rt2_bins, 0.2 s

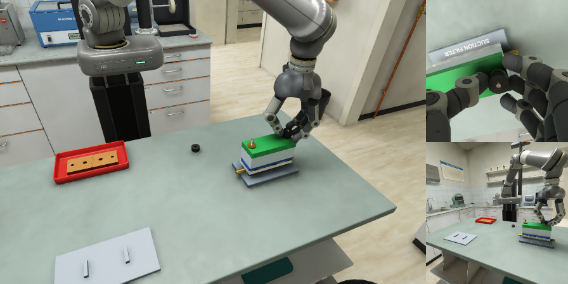R 626 412 132, 0 0 -100, 32 95 0, 23, tips 0 -22 176, 30 15 177, 0 24 179, -30 16 176. Base. Camera 1121 -7 545, -74 30 -60, 36 93 2

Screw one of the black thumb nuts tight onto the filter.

0 127 128 128 128 128 44 242 128 128 128 128 128 128 128 128 128 128 128 128 128 128 128
